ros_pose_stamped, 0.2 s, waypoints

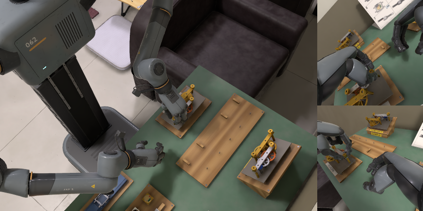R 440 20 63, -39 55 -74, 90 41 -16, 30, tips 17 23 123, 26 70 125, 6 70 125, -15 71 121. L 441 151 90, 3 0 -100, -100 7 -3, 13, tips 23 -32 122, 25 -61 124, 6 -62 123, -13 -41 58. Base. Camera 793 -230 1158, -35 32 -88, 75 66 -7
right_pose: {position: {x: 0.4400, y: 0.0197, z: 0.0631}, orientation: {x: -0.526, y: -0.769, z: -0.126, w: 0.340}}
right_gripper: {position: 0.0300}
right_thumb: {thumb_x: 0.0171, thumb_y: 0.0235, thumb_z: 0.1235}
right_index: {index_x: 0.0256, index_y: 0.0698, index_z: 0.1247}
right_middle: {middle_x: 0.0056, middle_y: 0.0701, middle_z: 0.1245}
right_ring: {ring_x: -0.0147, ring_y: 0.0706, ring_z: 0.1212}
left_pose: {position: {x: 0.4414, y: 0.1507, z: 0.0901}, orientation: {x: -0.681, y: 0.732, z: -0.012, w: 0.011}}
left_gripper: {position: 0.0128}
left_thumb: {thumb_x: 0.0230, thumb_y: -0.0323, thumb_z: 0.1222}
left_index: {index_x: 0.0248, index_y: -0.0611, index_z: 0.1236}
left_middle: {middle_x: 0.0056, middle_y: -0.0622, middle_z: 0.1233}
left_ring: {ring_x: -0.0134, ring_y: -0.0411, ring_z: 0.0578}
base: {forward: 0.0000, left: 0.0000, turn_left: 0.000}

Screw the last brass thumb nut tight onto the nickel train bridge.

right_pose: {position: {x: 0.4401, y: 0.0198, z: 0.0633}, orientation: {x: -0.530, y: -0.770, z: -0.124, w: 0.334}}
right_gripper: {position: 0.0302}
right_thumb: {thumb_x: 0.0171, thumb_y: 0.0232, thumb_z: 0.1235}
right_index: {index_x: 0.0255, index_y: 0.0693, index_z: 0.1249}
right_middle: {middle_x: 0.0056, middle_y: 0.0696, middle_z: 0.1246}
right_ring: {ring_x: -0.0150, ring_y: 0.0701, ring_z: 0.1212}
left_pose: {position: {x: 0.4405, y: 0.1501, z: 0.0892}, orientation: {x: -0.775, y: 0.632, z: -0.010, w: 0.014}}
left_gripper: {position: 0.0183}
left_thumb: {thumb_x: 0.0170, thumb_y: -0.0285, thumb_z: 0.1232}
left_index: {index_x: 0.0248, index_y: -0.0655, index_z: 0.1244}
left_middle: {middle_x: 0.0056, middle_y: -0.0587, middle_z: 0.1245}
left_ring: {ring_x: -0.0134, ring_y: -0.0401, ring_z: 0.0668}
